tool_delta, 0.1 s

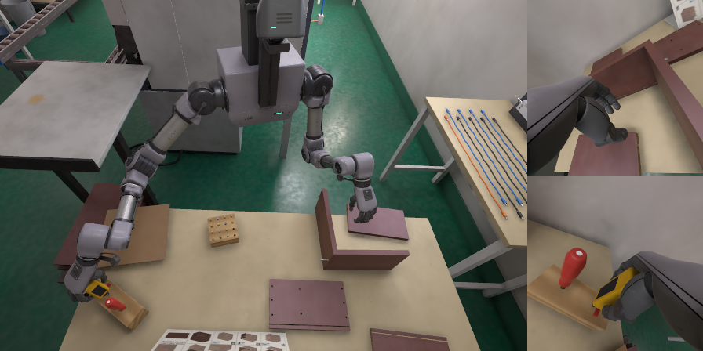R -520 931 236, -3 100 3, -54 1 -84, 43, tips 15 18 125, 23 75 126, 5 75 126, -13 76 122, -34 76 109. L 399 933 531, -2 100 1, -28 -1 96, 36, tips 15 -21 125, 23 -72 125, 5 -73 125, -13 -73 121, -34 -73 109. Base. Camera 1855, 3 79 61, 100 -3 0

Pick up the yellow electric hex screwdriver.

R500500500500500500482t500505500i499493500m500494500r500495500l501495500 L500500500t500500500i500500500m500500500r500500500l500500500 B500500500
